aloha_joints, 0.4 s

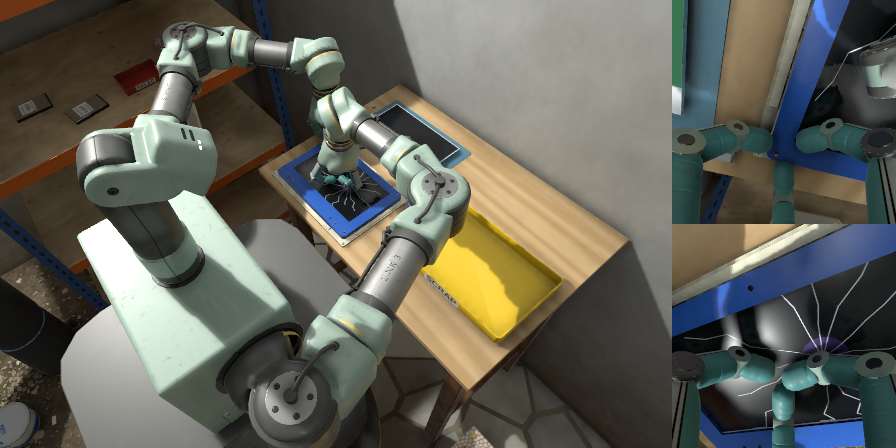R joints 88 -14 -92 77 -120 95 24, 416 215 829, 1 15 -99, -78 -62 -10, 10, tips 0 -17 129, 8 3 124, -13 7 128. L joints 97 56 -102 103 -118 100 -116, 479 323 835, 0 0 -100, -68 -74 0, 24, tips 0 20 133, 16 -10 134, -18 -11 135. Torso joints 258. Base. Camera 32 -373 1644, 30 49 -82, 79 -61 -8
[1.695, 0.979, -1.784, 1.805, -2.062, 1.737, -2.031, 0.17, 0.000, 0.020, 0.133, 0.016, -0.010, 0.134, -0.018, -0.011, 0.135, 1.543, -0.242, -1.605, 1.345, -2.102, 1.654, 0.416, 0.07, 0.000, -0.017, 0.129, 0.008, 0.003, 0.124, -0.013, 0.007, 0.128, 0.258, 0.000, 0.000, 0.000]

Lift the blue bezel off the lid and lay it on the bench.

[1.691, 0.978, -1.785, 1.800, -2.062, 1.733, -2.035, 0.06, 0.000, 0.017, 0.131, 0.012, -0.007, 0.131, -0.011, -0.006, 0.130, 1.504, -0.232, -1.615, 1.349, -2.114, 1.624, 0.423, 0.15, 0.000, -0.019, 0.132, 0.017, 0.009, 0.132, -0.016, 0.009, 0.132, 0.257, 0.000, 0.000, 0.000]
